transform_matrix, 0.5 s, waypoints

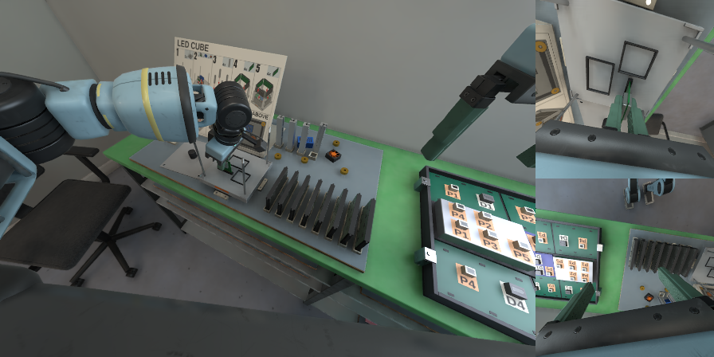R 400 -245 1107, 0 0 -100, 0 100 0, 110. L 560 179 876, 11 31 -94, -94 33 0, 11. Base. Head 6 51. Camera 205 8 1260, 63 6 -78, 10 -99 0
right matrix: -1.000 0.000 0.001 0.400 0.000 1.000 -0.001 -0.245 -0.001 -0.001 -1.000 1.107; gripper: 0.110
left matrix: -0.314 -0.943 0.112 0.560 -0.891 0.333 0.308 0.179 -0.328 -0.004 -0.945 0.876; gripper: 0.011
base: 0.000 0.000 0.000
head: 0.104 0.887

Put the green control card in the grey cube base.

right matrix: -1.000 0.000 0.001 0.400 0.000 1.000 0.000 -0.245 -0.001 0.000 -1.000 1.106
left matrix: -0.312 -0.938 0.148 0.560 -0.904 0.341 0.258 0.179 -0.292 -0.053 -0.955 0.870; gripper: 0.000
